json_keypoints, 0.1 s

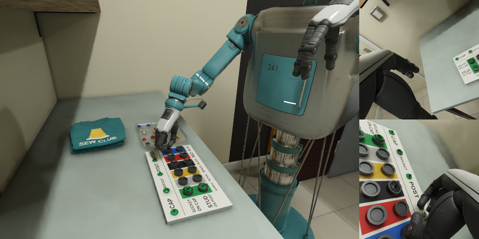R 551 -113 40, 4 2 -100, 93 38 4, 4, tips 17 33 106, 18 61 108, 6 43 74. L 398 221 350, 0 0 -100, -100 0 0, 96, tips 15 12 123, 21 -106 124, 4 -106 125. Base. Camera 866 431 429, -51 -76 -41, -83 56 0
{"right": {"points": [546.2, -115.0, 159.5, 539.4, -117.6, 39.1, 561.7, -108.5, 40.1], "thumb": [17.3, 33.3, 106.4], "index": [18.2, 61.1, 108.1], "middle": [6.5, 43.5, 73.8]}, "left": {"points": [398.0, 221.5, 469.5, 340.0, 221.5, 349.6, 456.0, 221.5, 349.5], "thumb": [15.2, 12.0, 123.1], "index": [21.2, -105.7, 124.2], "middle": [4.1, -106.2, 125.3]}, "base": [0.0, 0.0, 0.000]}

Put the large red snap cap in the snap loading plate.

{"right": {"points": [538.7, -167.7, 160.5, 531.9, -170.1, 40.1, 554.2, -161.4, 41.1], "thumb": [17.3, 33.4, 106.4], "index": [18.2, 61.1, 108.0], "middle": [6.5, 43.9, 74.0]}, "left": {"points": [398.0, 221.6, 469.5, 340.0, 221.6, 349.5, 456.0, 221.6, 349.5]}, "base": [-0.1, 0.0, 0.000]}
